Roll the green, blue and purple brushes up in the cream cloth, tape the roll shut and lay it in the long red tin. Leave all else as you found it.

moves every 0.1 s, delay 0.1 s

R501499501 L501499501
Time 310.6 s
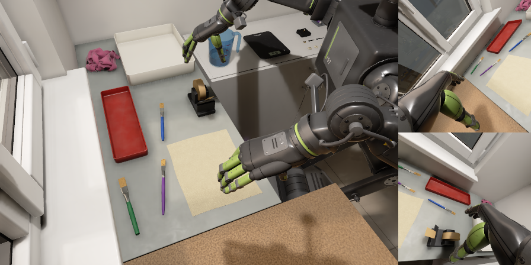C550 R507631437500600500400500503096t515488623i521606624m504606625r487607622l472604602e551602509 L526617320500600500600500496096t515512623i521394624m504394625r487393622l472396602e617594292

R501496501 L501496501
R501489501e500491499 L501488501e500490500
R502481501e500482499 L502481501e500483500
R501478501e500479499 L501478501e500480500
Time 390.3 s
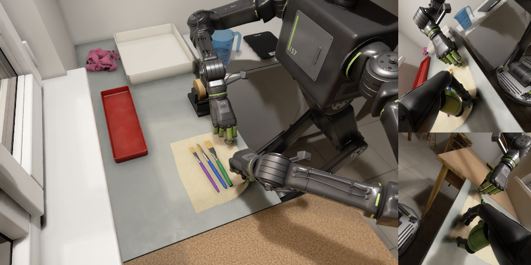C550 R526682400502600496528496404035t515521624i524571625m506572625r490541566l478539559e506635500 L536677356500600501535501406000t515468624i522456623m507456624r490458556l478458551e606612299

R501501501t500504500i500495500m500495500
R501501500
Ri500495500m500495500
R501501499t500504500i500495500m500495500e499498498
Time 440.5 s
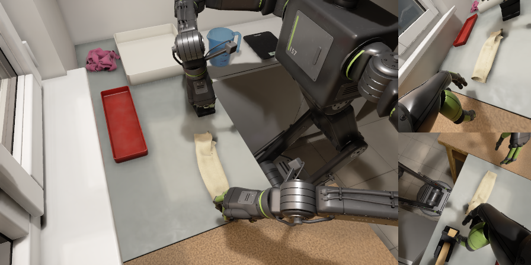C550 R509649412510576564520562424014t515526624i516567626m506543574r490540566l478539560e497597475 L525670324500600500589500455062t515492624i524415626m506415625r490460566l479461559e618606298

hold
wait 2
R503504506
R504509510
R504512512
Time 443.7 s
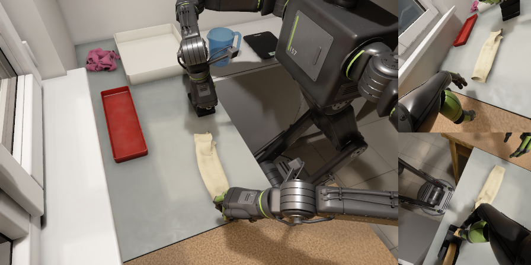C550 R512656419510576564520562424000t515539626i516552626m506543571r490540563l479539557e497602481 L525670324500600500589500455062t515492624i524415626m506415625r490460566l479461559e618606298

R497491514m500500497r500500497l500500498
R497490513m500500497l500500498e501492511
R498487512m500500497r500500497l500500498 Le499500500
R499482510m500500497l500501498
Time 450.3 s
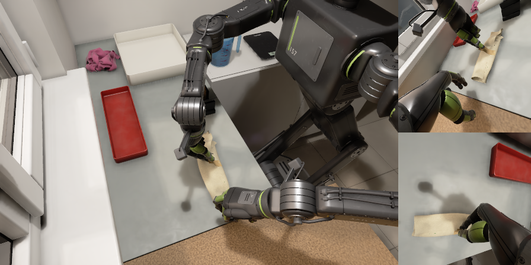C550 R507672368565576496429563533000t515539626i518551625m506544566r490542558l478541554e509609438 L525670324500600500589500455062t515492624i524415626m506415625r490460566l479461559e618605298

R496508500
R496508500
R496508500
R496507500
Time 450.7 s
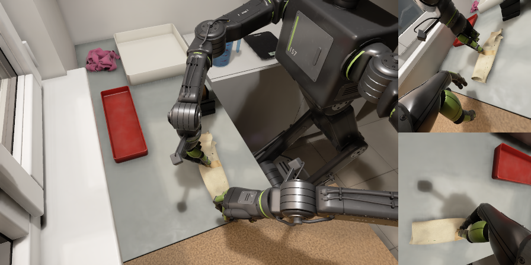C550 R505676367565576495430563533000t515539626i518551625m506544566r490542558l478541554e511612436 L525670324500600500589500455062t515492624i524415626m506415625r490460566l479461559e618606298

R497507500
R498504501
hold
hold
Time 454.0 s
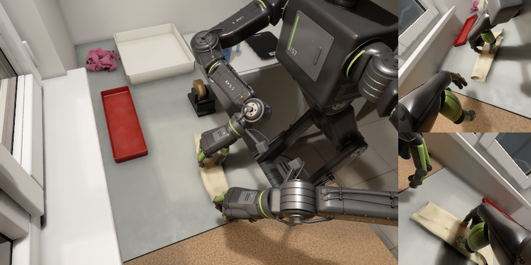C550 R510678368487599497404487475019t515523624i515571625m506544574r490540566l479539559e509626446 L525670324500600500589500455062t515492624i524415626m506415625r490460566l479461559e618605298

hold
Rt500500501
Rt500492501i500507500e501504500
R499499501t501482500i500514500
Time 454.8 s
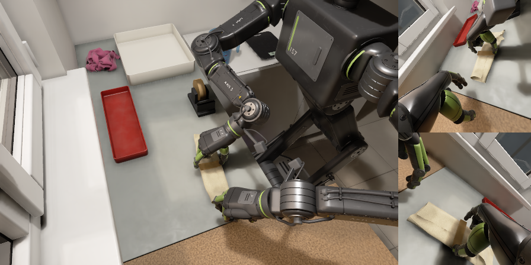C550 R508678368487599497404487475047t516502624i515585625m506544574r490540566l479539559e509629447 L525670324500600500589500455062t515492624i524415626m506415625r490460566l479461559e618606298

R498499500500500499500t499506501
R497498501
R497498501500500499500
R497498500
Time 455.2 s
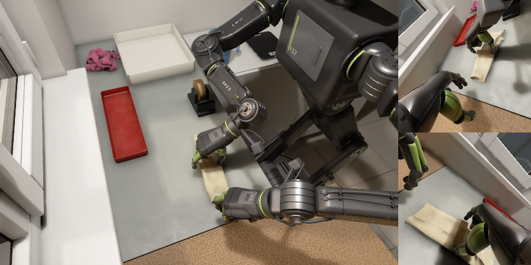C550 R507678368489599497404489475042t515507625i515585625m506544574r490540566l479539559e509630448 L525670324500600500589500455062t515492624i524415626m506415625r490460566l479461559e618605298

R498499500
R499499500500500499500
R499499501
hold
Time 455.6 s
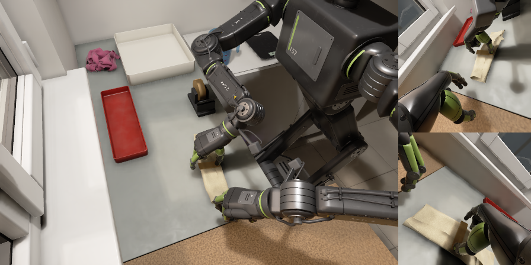C550 R506678367491600497404490475042t515507625i515585625m506544574r490540566l479539559e509630448 L525670324500600500589500455062t515492624i524415626m506415625r490460566l479461559e618605298

hold
hold
R499495502
R496492502
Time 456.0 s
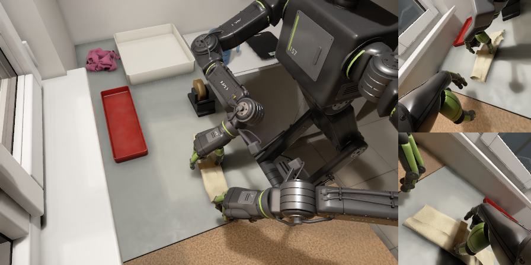C550 R506678367491600497404490475042t515507625i515585625m506544574r490540566l479539559e509630448 L525670324500600500589500455062t515492624i524415626m506415625r490460566l479461559e618605298

R491492500
R488495498
R487500497
R489503497
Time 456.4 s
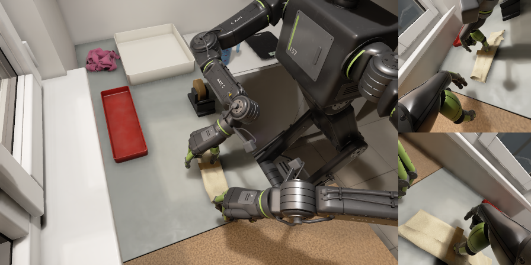C550 R502676366491600498404490475042t515508625i515585625m506544574r490540566l479539559e508628448 L525670324500600500589500455062t515492624i524415626m506415625r490460566l479461559e618605298

R493504499
R498503500
R500503501500500501500
R501502501
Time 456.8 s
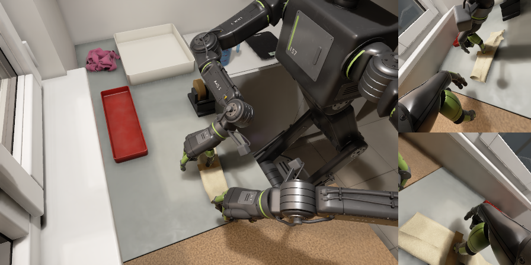C550 R499678365490600498404490475042t515508625i515585625m506544574r490540566l479539559e509629448 L525670324500600500589500455062t515492624i524415626m506415625r490460566l479461559e618605298

hold
hold
hold
hold
R501500502
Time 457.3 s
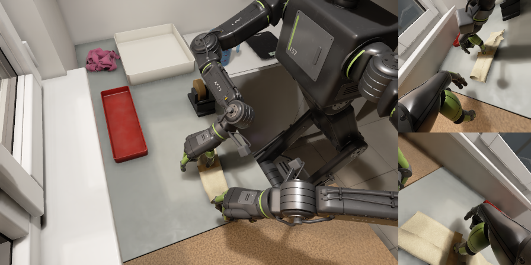C550 R499678365490599498404490475042t515508625i515585625m506544574r490540566l479539559e509629448 L525670324500600500589500455062t515492624i524415626m506415625r490460566l479461559e618605298

R501501502
hold
R500500501t500501499
hold
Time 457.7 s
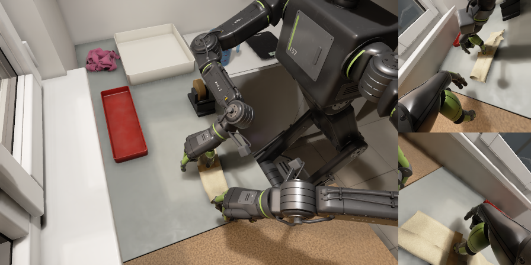C550 R499679365490599498404490475041t515508625i515585625m506544574r490540566l479539559e509629448 L525670324500600500589500455062t515492624i524415626m506415625r490460566l479461559e618605298

hold
hold
hold
R500496502
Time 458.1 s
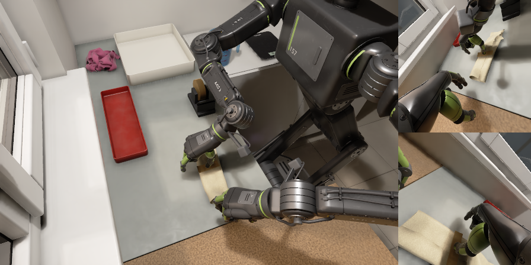C550 R499679365490599498404490475041t515509624i515585625m506544574r490540566l479539559e509629448 L525670324500600500589500455062t515492624i524415626m506415625r490460566l479461559e618605298

R498492502
R494492500e498494499
R492495499e498493498
R492500498
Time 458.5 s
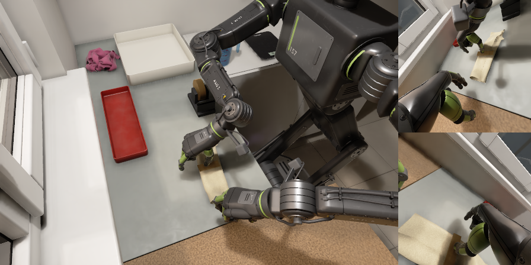C550 R497677365490599498404490475041t515509624i515585625m506544574r490540566l479539559e508628448 L525671324500600500589500455062t515492624i524415626m506415625r490460566l479461559e618605298

R493504499
R496506500
R498504501
R500502501
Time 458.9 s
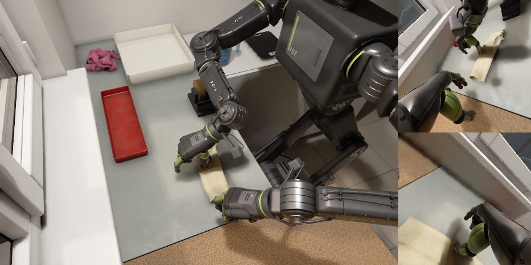C550 R494679364490599498404490475041t515509624i515585625m506544574r490540566l479539559e508628448 L525670324500600500589500455062t515492624i524415626m506415625r490460566l479461559e618606298

R500501501
hold
hold
R501499501
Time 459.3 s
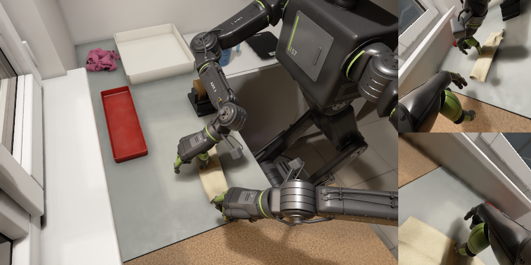C550 R494680364490599498404490475041t515509624i515585625m506544574r490540566l479539559e508628448 L525670324500600500589500455062t515492624i524415626m506415625r490460566l479461559e618606298

hold
R501498501t500497501i500503500 L500498502500499500500t500504500i500496500m500496500
R501491502 L499499506500495500500
R501485504t500497500 L497500511500490500500
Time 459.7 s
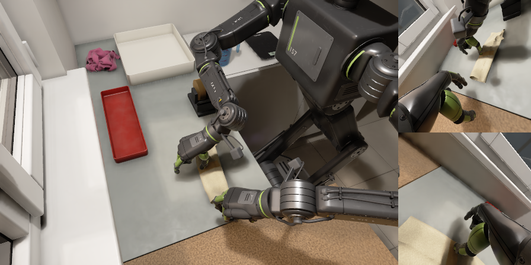C550 R494679364490599498404490475043t515507624i515586626m506544574r490540566l479539559e509628448 L525670324500600500590500456066t515493624i524413626m506413625r490460566l479461559e618606298

R504484515500499499500 L495500515499485500500
R507486527500497498500 L493501519499480500500
R510491538501496497500e487497532 L492501521500478500500
R512495545501496496500e488499537 L491501522500478500500
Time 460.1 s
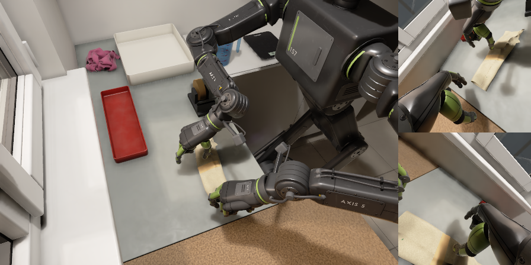C550 R496673372492600497404491473045t515505624i515588625m506544574r490540566l479539559e505627454 L522671331500600499598500479070t515495624i524411626m506411625r490460566l479461559e615606298

R513497546501496496500e490500540 L491500521500477500500
R513497545502496496500e492500539 L492500520500477500500
R512499541502496496500e495499535 L492500518500480501500
R510501534501497497500 L494502516500483501500
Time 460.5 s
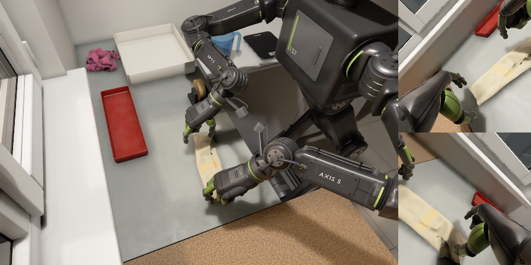C550 R502672391497600499406497467046t515505624i515588625m506544574r490540566l479539559e501626471 L518672339500600499599500511070t515495624i524411626m506411625r490460566l479461559e606608298

R507506522501498498500 L496506511500488500500
R504509512 L498509507500494500500
R502506505 L500507503
L501502501500499500500
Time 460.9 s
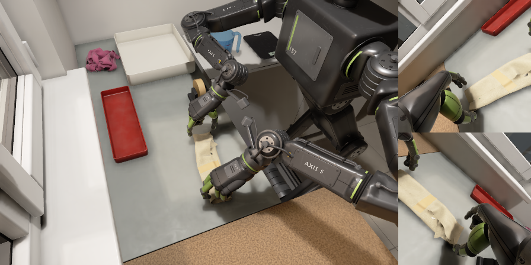C550 R504675399500600500407500465046t515505624i515588625m506544574r490540566l479539559e501627480 L517675343500600499597500526070t515495624i524411626m506411625r490460566l479461559e598612300

hold
hold
R501506500500499500500i500501500 L498505501t500504500i500496500m500496501
R502513499 L496511500
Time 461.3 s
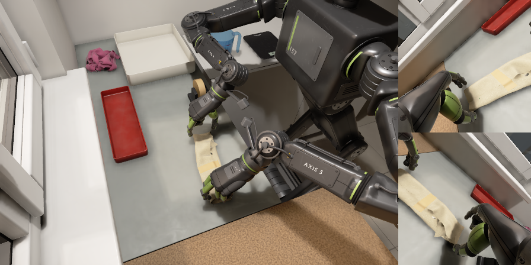C550 R505675399500600500407500464046t515505624i515588625m506544574r490540566l479539559e501628481 L517676343500600500596500526070t515496624i524411626m506411625r490460566l479461559e597612300

R502514499 L497513499m500497500e495502501
R502511500 L498511500
R501508501 L499508501
R501506502 L501506501
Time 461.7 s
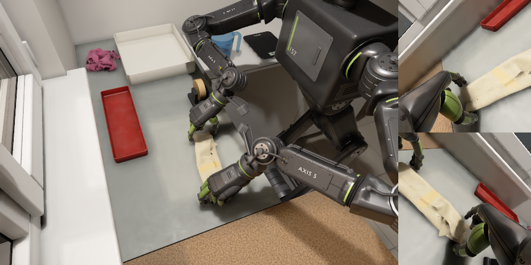C550 R505681399500600500407500464046t515505624i515589625m506544574r490540566l479539559e502631480 L515681343500600500596500526077t515499624i524407626m506407625r490460566l479461559e596613300

R500503502 L501503501
R500501501
hold
hold
Rt500506500i500495500 Lt500494500i500504500m500505500
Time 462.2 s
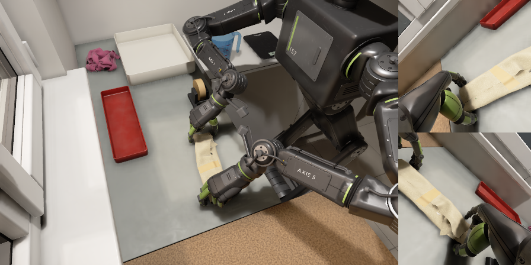C550 R505683399500600500407500464046t515505624i515589625m506544574r490540566l479539559e502632481 L515683343500600500596500526077t515499624i524407626m506407625r490460566l479461559e595614300

hold
Li500504500m500505500
Rt500505500i500495500 Lt500495500i500504500m500505500
Ri500495500 Lt500495500i500504500m500505500
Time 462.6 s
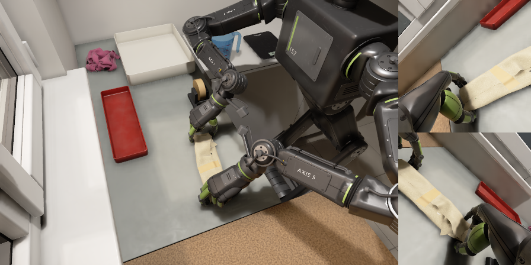C550 R505683399500600500407500464038t515510624i515584625m506544574r490540566l479539559e502632481 L515683343500600500596500526067t515494624i524411626m506412625r490460566l479461559e595614300

Rt500504500i500495500 Lt500495500i500504500m500505500
Rt500504500i500495500 Lt500496500i500504500m500505500
Ri500495500 Lt500496500i500505500m500505500
Rt500504500i500495500 Lt500496500m500505500
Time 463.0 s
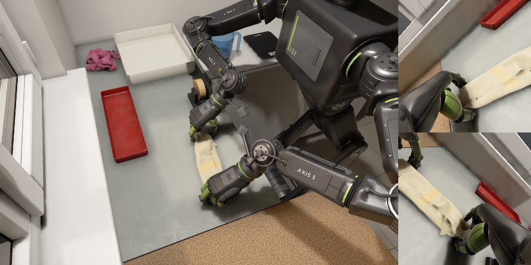C550 R505683399500600500407500464031t515515624i515578626m506544574r490540566l479539559e502632481 L515683343500600500596500526056t515488624i524417626m506418625r490460566l479461559e595614300

Rt500504500i500495500 Lt500496500i500505500m500505500
Rt500504500i500494500 Lt500496500i500505500m500505500
Rt500504500i500494500 Lt500496500i500505500m500505500
Ri500494500 Lt500496500i500506500m500505500
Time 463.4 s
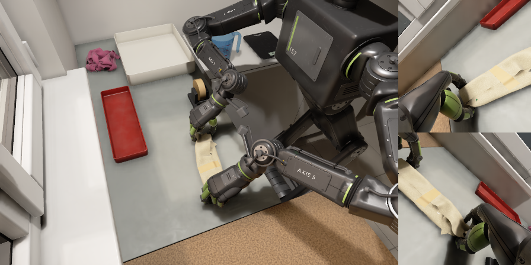C550 R505683399500600500407500464024t515519624i515573626m506544574r490540566l479539559e502632481 L515683343500600500596500526046t515484624i524422626m506425625r490460566l479461559e595614300

Rt500504500i500494499 Lt500502500i500506500m500505500
Ri500493499 Li500506500m500505500
Rt500504500i500494500 Li500506500m500505500
Rt500504500 Li500506500m500505500
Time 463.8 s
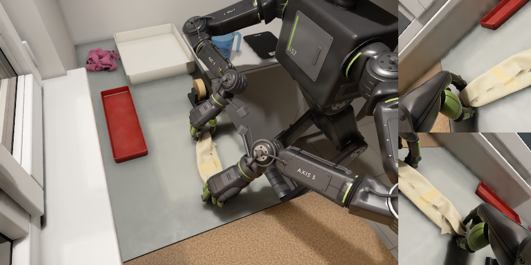C550 R505683399500600500407500464017t515523624i515566625m506544574r490540566l479539559e502632481 L515683343500600500596500526040t515485624i524429626m506431625r490460566l479461559e595614300

Rt500504500i500496500 Li500506500m500505500
Rt500504500i500494500 Li499507500m500505500
Rt500504500i501494500 Li499507499m500505500
Rt500504500i501494500 Li500507499m500505500
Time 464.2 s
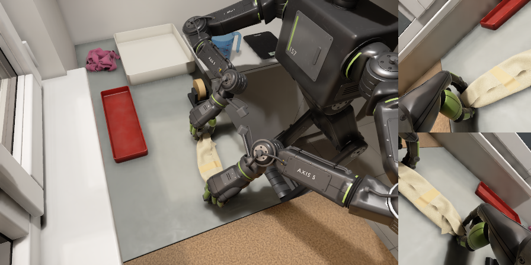C550 R505682399500600500407500464011t515527624i515562626m506544574r490540566l479539559e502632481 L515683343500600500596500526034t515485624i524436626m506437625r490460566l479461559e595614300

Rt500504500i501493499 Li500506500m500505500
Rt500504500i501493499 Lm500505500
Rt500504500i501493500 Li500505500m500505500
Rt500505500 Li500507499m500505500
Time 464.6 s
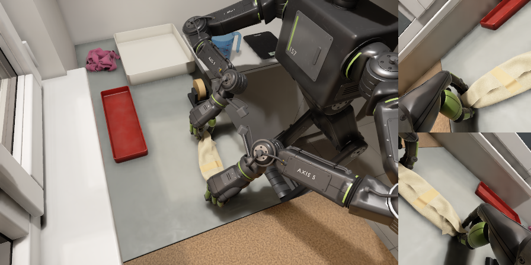C550 R505683399500600500407500464003t515531624i516556626m506544574r490540566l479539559e502632481 L515683343500600500596500526028t515485624i524442626m506443625r490460566l479461559e595614300

Rt500505500i501494499 Li500507499m500505500
Rt500505500i501493498 Li500506500m500505500
Rt500506500i501493498 Li500505499m500505500
Rt500507499 Li499505499m500506500
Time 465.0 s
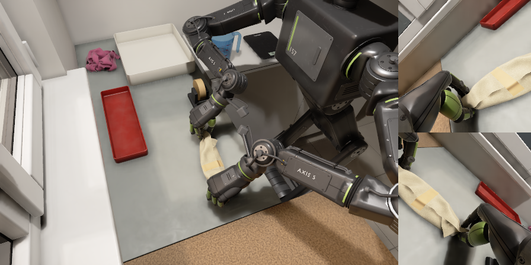C550 R505682399500600500407500464000t515534625i517552626m506544574r490540566l479539559e502632481 L515683343500600500596500526022t515486624i524449626m506449626r490460566l479461559e595614300

Rt500505499i500496499 Lt500490499i499502499m500502498
Rt501510497i501491497m500500499r500500499l500501499 Lt500485499i498503499m499503498r500500498l500499498
Rt501514495i502487495m500500497r500500497l500500498 Lt501481498i498506498m499505497r500500497l501500497
Rt502515495i503485495l501500497 Lt501486498m499505498l501500497
